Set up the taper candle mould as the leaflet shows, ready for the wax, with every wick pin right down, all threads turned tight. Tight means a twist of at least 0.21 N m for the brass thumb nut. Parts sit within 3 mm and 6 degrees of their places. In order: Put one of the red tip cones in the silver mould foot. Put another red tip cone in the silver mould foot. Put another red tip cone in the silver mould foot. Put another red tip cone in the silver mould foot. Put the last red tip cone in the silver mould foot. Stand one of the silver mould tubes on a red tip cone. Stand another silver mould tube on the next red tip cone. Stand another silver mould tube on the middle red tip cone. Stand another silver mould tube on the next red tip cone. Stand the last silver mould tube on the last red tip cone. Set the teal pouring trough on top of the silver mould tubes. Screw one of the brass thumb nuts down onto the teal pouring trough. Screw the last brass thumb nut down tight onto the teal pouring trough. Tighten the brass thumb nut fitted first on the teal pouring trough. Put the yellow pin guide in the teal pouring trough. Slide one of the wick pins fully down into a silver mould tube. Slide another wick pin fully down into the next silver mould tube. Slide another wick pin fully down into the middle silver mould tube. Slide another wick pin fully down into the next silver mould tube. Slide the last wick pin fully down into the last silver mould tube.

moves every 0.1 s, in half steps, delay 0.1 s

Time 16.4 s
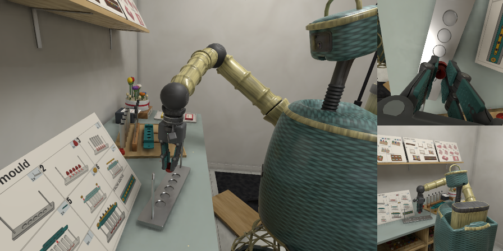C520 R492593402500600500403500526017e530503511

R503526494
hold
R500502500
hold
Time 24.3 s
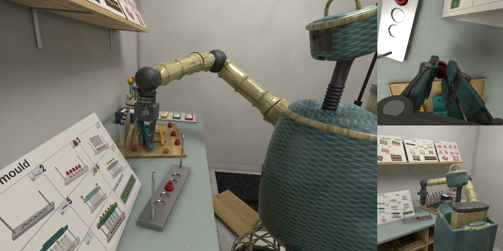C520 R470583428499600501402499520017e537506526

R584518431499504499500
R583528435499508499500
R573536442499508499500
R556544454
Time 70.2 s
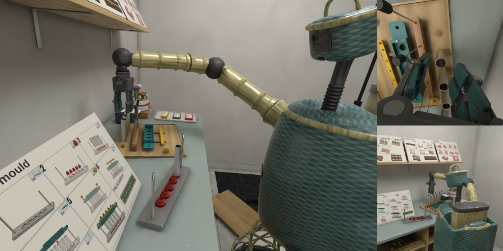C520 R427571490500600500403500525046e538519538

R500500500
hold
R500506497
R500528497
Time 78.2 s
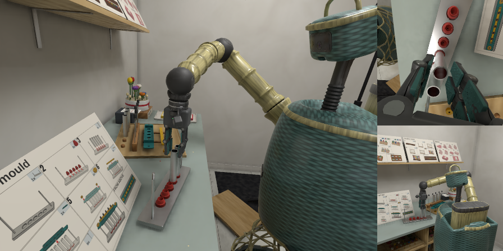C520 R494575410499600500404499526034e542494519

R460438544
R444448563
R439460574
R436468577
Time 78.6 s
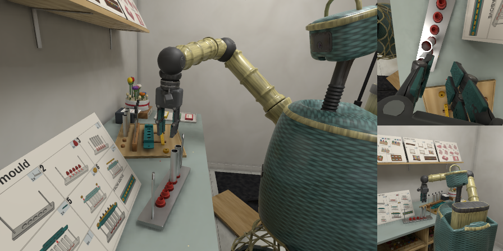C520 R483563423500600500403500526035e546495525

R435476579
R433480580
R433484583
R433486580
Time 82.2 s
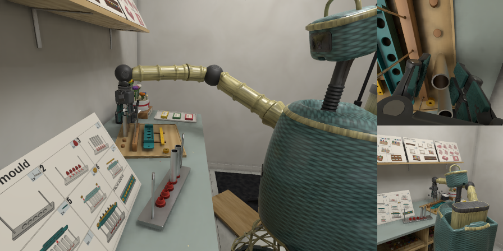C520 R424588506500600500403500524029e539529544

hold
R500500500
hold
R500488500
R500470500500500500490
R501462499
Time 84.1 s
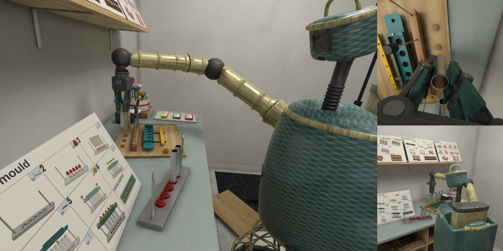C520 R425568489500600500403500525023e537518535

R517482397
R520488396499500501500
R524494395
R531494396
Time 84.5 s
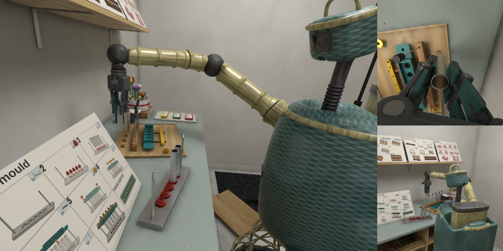C520 R430565467499600501403499525023e534513528

R543496402
R551496407
R558494412
R563492413
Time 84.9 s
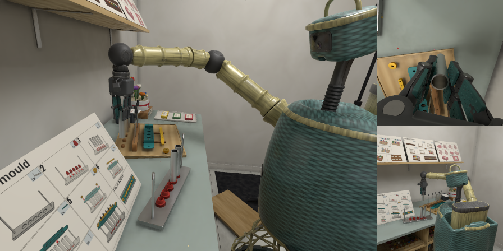C520 R440565446499600501403499525023e534508523

R565490416499500499500
R568486419
R570486420
R573486420
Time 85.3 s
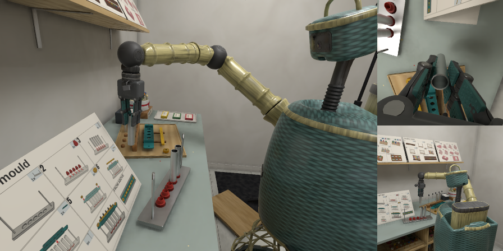C520 R455563428499600501403499525023e536502519

R574490421
R573496423
R573500423
R575506425499500499500
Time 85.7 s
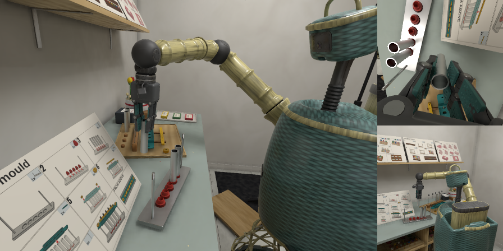C520 R471562412499600501403499525023e537496513

R580516438499502499500
R581528451
R569538467
R553546480499500496500
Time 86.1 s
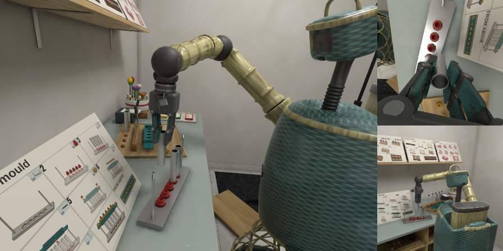C520 R488568401499600501404499526022e538493509

R531542491
R511534497499500499500
R503518500
hold
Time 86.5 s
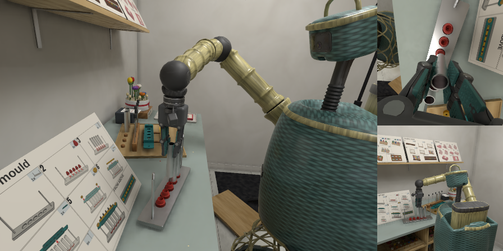C520 R492575400501600500404501526022e537495509

hold
hold
R500508500
R500518500
R500524500
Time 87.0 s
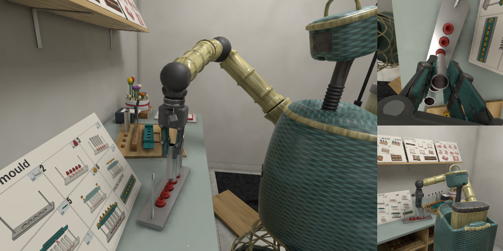C520 R492576400501600500404501526022e536495509

R499524499
R500520500
R500514500
R501510499
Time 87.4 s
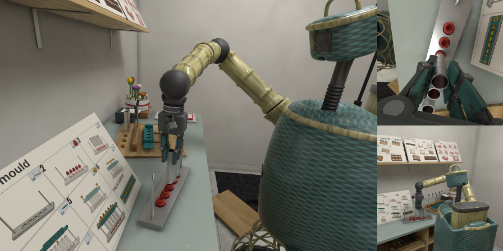C520 R492581400501600500404501526022e535497509

R501510499
R500512500
R500514500
R500514500
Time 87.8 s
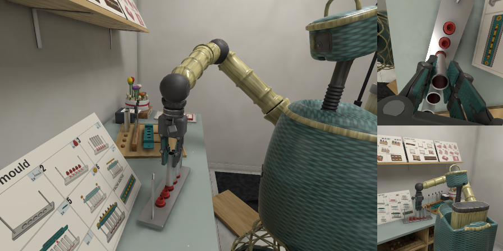C520 R492583400501600500404501526022e534498509

R500514500
hold
hold
R500504500500500500512
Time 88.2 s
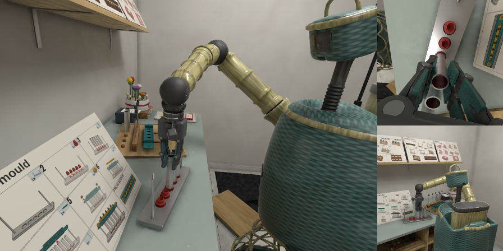C520 R492585400501600500404501526022e533498509

R500502500
hold
hold
hold
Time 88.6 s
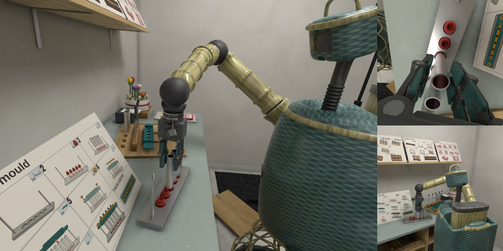C520 R492585400501600500404501526035e533498509

hold
R500468500
R499436501
R490420516
R481422534500500500511
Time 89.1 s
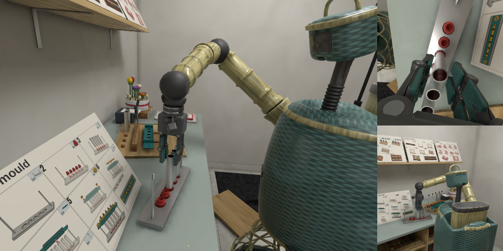C520 R492577400501600500404501526035e537495511

R467434560
R456448580
R449462590503500500500
R445474594
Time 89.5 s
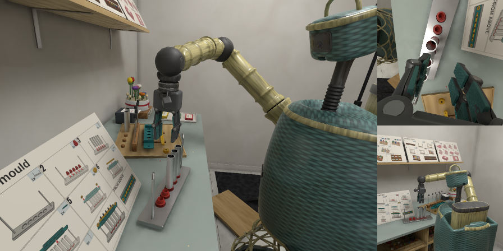C520 R484563414501600499404501526046e543495521

R446482595
R445488597
R445492597
R445492594
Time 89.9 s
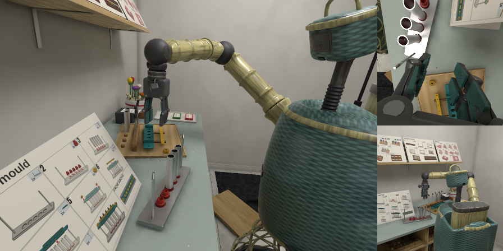C520 R472559435501600500404501526046e546500531

R445492594
R443494595
R442496597
R440494596501498501500
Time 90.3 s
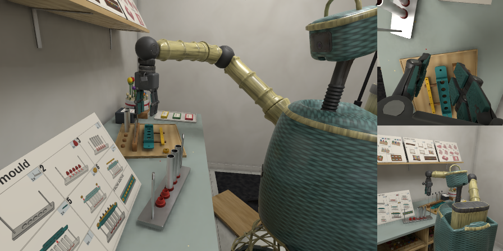C520 R459558456501600500403501526046e548505538

R440494593
R440496593
R439496594
R438494593501498501500
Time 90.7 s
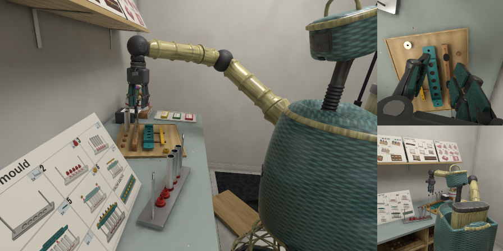C520 R446556476501600500403501525046e547510541

R438494590
R439498591
R440502593
R445510594
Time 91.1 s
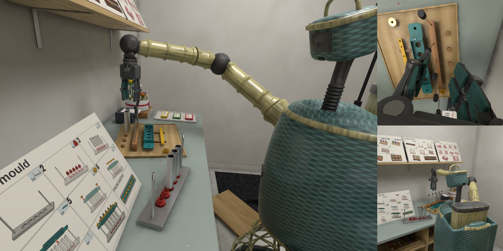C520 R433555496501600499403501524046e543514540

R449524593503498503500
R459536588
R471550573
R485556553501500501500
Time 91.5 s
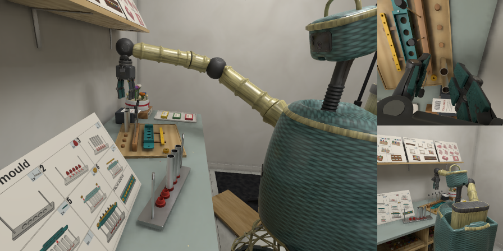C520 R423561516500600500403500523046e540521541

R493550530
R497536514
R499518501
R500506497
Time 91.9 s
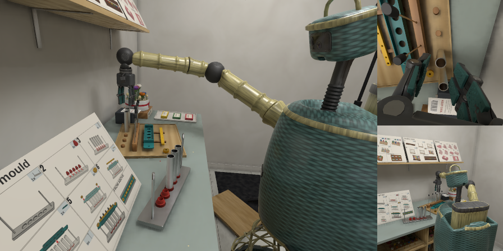C520 R422571522500600500403500523046e540525544

hold
hold
hold
hold
R499528499
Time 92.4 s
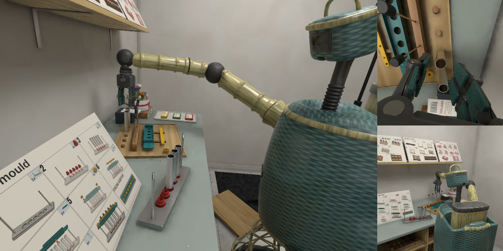C520 R422571522500600500403500523046e540525544

R497556497
R499568499
R500560500
R501546499
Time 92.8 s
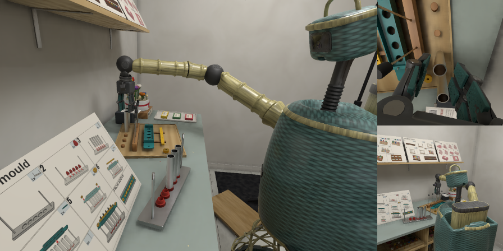C520 R421582522500600500403500523046e540530546

R500534500
R500518500
R501506499
hold
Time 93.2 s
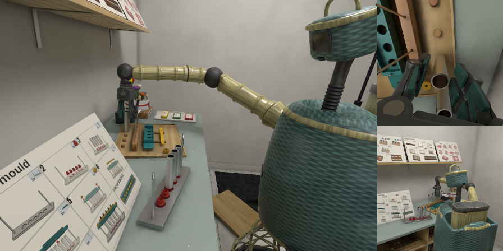C520 R421588522500600500403500523046e540532547

R501498499500500500470
hold
hold
hold
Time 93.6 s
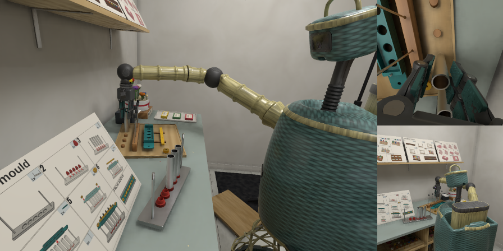C520 R422588522500600500403500523023e540532547

hold
hold
R499490499500500500490
R499472499
R500460500
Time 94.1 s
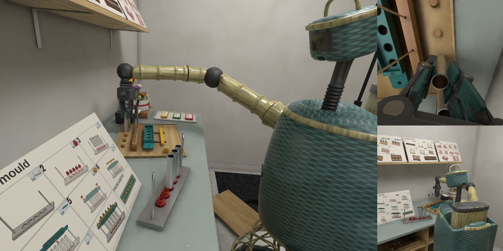C520 R421586522500600500403500523023e540531547

R501464499
R500478500
hold
hold
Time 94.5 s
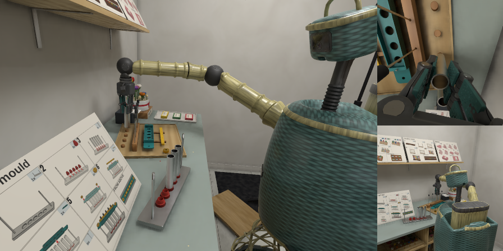C520 R421581522500600500403500523023e540529546

hold
R503472486
R502446469
R505432443
R507438421
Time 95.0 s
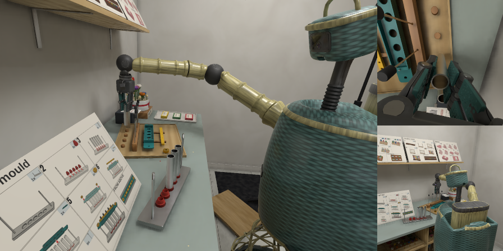C520 R422574518500600500403500524022e539524543

R512446408501502499500
R516454404
R520462399
R524470401
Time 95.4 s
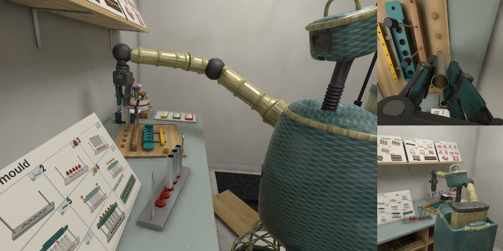C520 R425563498500600501403500524022e538517536

R528474399
R530478398499502501500
R531482396
R533482398
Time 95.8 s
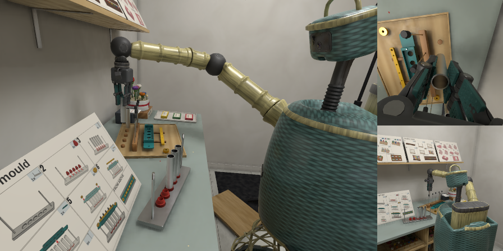C520 R431558476499600501403499525022e538511531

R537484402
R543486402497500500500
R548490405
R553494406
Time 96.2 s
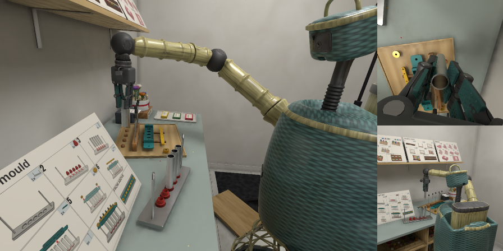C520 R440555455499600501403499525022e537506525

R555496409
R555498409
R554502407
R553504406499502499500
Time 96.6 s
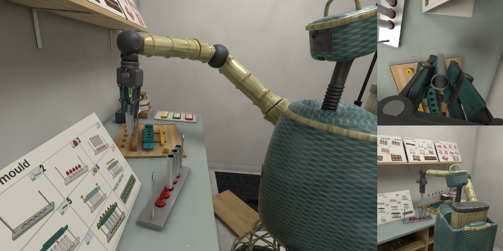C520 R452554435499600501403499525022e537501519

R553506406
R554508407497500500500
R555510409
R554512410
